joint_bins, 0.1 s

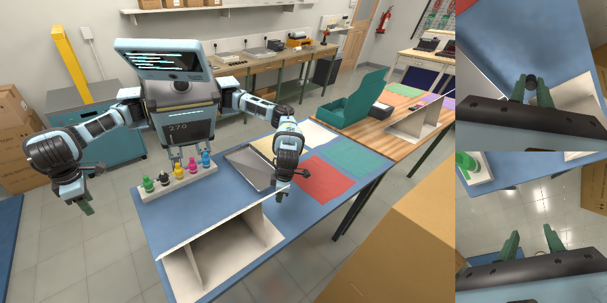R joints 122 43 -65 70 82 -116 -79, 592 -366 219, 0 0 -100, 97 26 0, 50. L joints 118 37 -88 68 -92 91 -88, 635 295 61, 1 0 -100, 87 -49 1, 22. Torso joints 379. Base. Camera 1089 -61 740, -75 22 -63, 29 96 -1

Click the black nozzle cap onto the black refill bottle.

126 127 127 127 128 129 127 115 123 127 133 126 125 130 127 0 134 128 128 128
